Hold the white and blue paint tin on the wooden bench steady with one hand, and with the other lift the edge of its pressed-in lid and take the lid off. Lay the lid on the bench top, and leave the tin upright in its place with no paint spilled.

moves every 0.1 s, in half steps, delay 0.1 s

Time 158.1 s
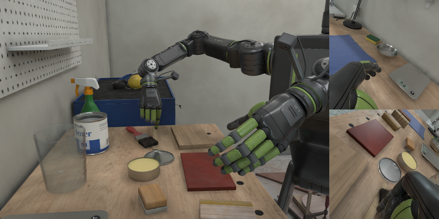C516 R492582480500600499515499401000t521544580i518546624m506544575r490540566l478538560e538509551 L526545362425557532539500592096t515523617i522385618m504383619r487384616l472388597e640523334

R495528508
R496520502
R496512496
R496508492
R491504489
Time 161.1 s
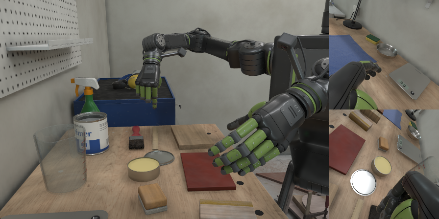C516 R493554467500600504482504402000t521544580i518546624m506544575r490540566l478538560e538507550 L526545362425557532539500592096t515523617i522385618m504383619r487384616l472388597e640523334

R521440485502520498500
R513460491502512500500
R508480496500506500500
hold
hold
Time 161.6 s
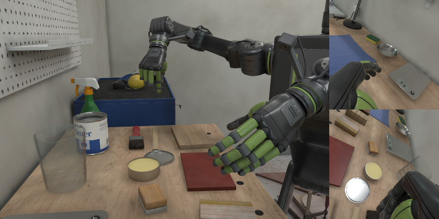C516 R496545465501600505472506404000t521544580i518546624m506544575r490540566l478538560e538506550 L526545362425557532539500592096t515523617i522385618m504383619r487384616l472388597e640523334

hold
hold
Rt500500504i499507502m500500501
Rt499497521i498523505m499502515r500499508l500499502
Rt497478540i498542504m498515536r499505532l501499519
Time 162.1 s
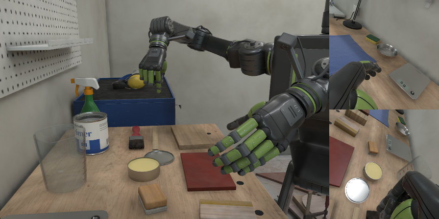C516 R496545465501600505472505404000t521544582i517548624m506544575r490540566l478538560e538506550 L526545362425557532539500592096t515523617i522385618m504383619r487384616l472388597e640523334

Rt495455540i501548501m498547547r497536553l498516542
Rt496450523i502535497m499559534r498564546l494551544
Rt498463505i502524495m500541515r499561523l494563525
Rt499481497i504513496m500523501r500529504l496548502
Rm500509500r500513498l500520494
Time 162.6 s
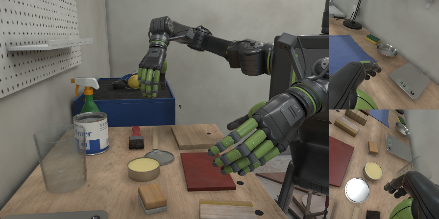C516 R495545465501600505472505404092t516492624i518599626m504599626r488600623l472590609e538506550 L526545362425557532539500592096t515523617i522385618m504383619r487384616l472388597e640523334

Rl500509495
Rt500499500l500507496
hold
hold
hold
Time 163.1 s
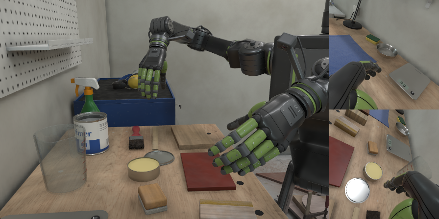C516 R495545465501600505472505404096t515487623i521601626m504606626r488607622l473601604e538506550 L526545362425557532539500592096t515523617i522385618m504383619r487384616l472388597e640523334

hold
hold
hold
hold
hold
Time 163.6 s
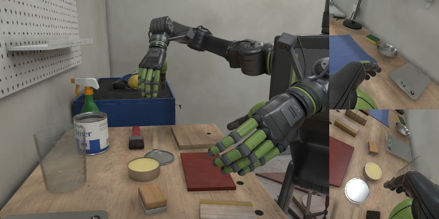C516 R495545465501600505472505404096t515488623i521601626m504606626r488607622l473601604e538506550 L526545362425557532539500592096t515523617i522385618m504383619r487384616l472388597e640523334

hold
hold
hold
hold
hold
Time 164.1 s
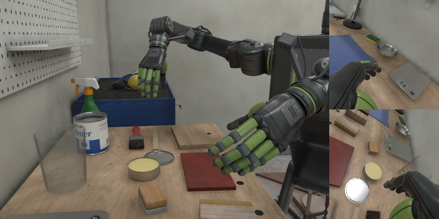C516 R495545465501600505472505404096t515488623i521601626m504606626r488607622l473601604e538506550 L526545362425557532539500592096t515523617i522385618m504383619r487384616l472388597e640523334

hold
hold
hold
hold
hold
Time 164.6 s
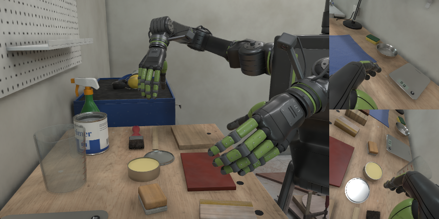C516 R495545465501600505472505404096t515488623i521601626m504606626r488607622l473601604e538506550 L526545362425557532539500592096t515523617i522385618m504383619r487384616l472388597e640523334

done
